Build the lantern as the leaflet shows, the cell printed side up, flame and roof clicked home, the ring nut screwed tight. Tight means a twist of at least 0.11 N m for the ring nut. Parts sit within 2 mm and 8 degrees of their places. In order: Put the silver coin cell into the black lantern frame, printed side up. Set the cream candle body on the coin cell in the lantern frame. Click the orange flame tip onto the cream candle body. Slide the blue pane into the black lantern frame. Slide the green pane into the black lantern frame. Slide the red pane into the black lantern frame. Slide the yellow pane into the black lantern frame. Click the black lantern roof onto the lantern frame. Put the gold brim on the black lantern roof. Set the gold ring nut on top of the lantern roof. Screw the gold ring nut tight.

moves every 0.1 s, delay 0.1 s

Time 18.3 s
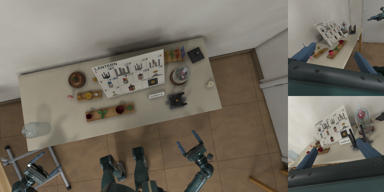C583 R561745220448507585583529548110e563777113 L375736191573506568560542432110e358779100

hold
R500498500 L500498500
R500492500e500492500 L500493500e500492500
R500485500e499484500 L500485500e501484500
R500479500e500478500 L500478500e500478500
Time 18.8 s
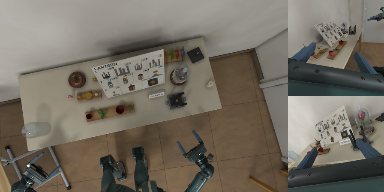C583 R561743220448507585583530548110e563775113 L375735191573506568560541432110e358778100

R500475500e502477501 L500474500e498477501
R500474500e503477501 L500474500e497477501
R500477500e501478500 L500477500e499478500
R500478500e500479500 L500478500e500479500
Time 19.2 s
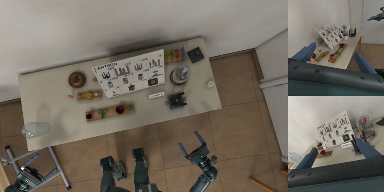C583 R561732220448507585583529548110e564766114 L375723191573506568560541432110e357768100

R500479500e500479500 L500479500e501479500
R500479500e500479500 L500479500e500479500
R500480500e500479500 L500480500e500479500
R500480500e500480500 L500480500e500480500
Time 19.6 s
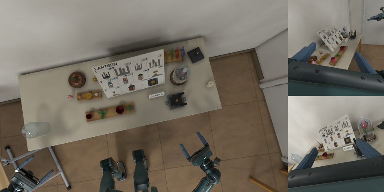C583 R561723220448507585583529548110e564757114 L375714191573506568560541432110e357759100

R500480500e500480500 L500480500e500480500
R500483500e498481500 L500484500e502481499
R500489500e496485499 L500490500e504486498
R500497500
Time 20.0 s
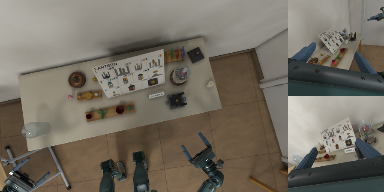C583 R561715220448507585583529548110e564748114 L375706191573506568560542432110e357751100

hold
hold
hold
hold
hold
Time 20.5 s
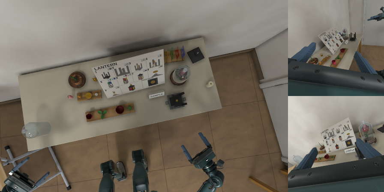C583 R561715220448507585583529548110e563747113 L375706191573506568560541432110e358749099

B501498500
B502495499
B504491499
B505488499
B506486498
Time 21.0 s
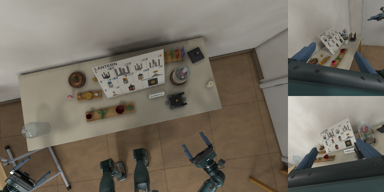C583 R563715221448507585583529548110e565747114 L377706192573506568560542431110e359749101

B507484498
B508481498
B509478497
B510475497
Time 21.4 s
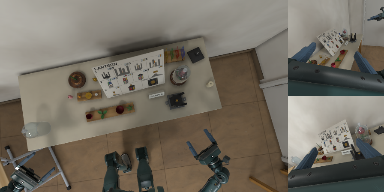C583 R568715225448507585583529548110e570747119 L382706196574506567560541431110e365749106

B511473497
B512471496
B513470496
B514468496
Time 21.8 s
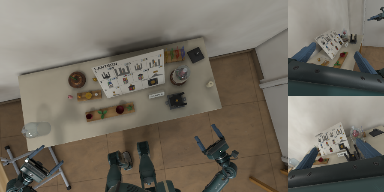C583 R580715232449507586583529547110e580747125 L394706205574506567559541431110e375749115

B514466496
B515464495
B516463495
B516462495
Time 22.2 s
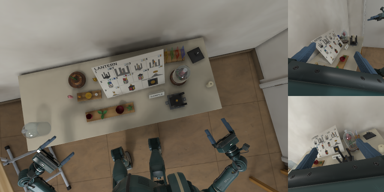C583 R594715240451507587584529546110e592747133 L407706216575506566558542430110e387749125

B516461495
B517460495
B517459495
B517459495
